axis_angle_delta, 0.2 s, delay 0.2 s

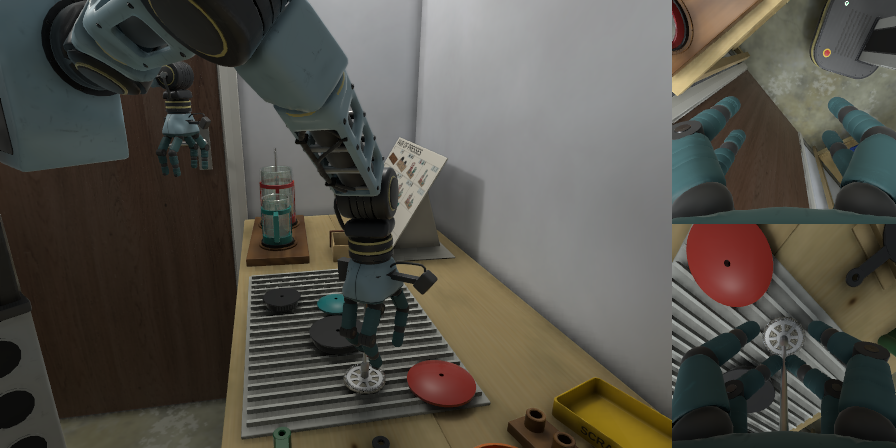R 252 -492 845, 1 -8 -100, -100 -9 0, 43, tips 19 -29 131, 19 30 131, -19 8 129, -19 -9 129. L 383 203 999, 0 0 -100, -97 -26 0, 80, tips 19 48 131, 19 -48 131, -19 -48 131, -19 48 131. Base. Camera -177 -793 1201, 71 62 -32, 66 -76 -1

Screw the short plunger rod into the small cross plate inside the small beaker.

right position: -1.4 0.4 -0.2; rotation: -0.01 0.00 -1.00 46.9; gripper: 4.3; index: 0.0 0.0 0.0; middle: 0.0 -1.3 -0.7; ring: 0.0 1.4 -0.7
left position: 0.0 0.0 0.0; gripper: 8.0; thumb: 0.0 0.0 0.0; index: 0.0 0.0 0.0; middle: 0.0 0.0 0.0; ring: 0.0 0.0 0.0
base: 0.0 0.0 0.0
